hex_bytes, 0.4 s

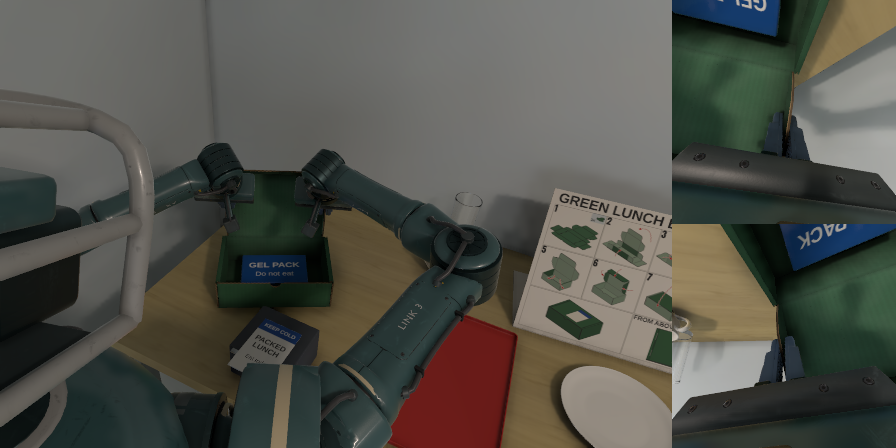R 28 557 807, 5 79 61, -100 3 5, 6. L -177 557 805, -9 78 62, -99 -4 -10, 7. Base. Camera 719, 6 59 80, 100 -9 0

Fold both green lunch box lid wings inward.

80080F7F683A7EE830EE88017F68057C17FD7F2ED2800800800
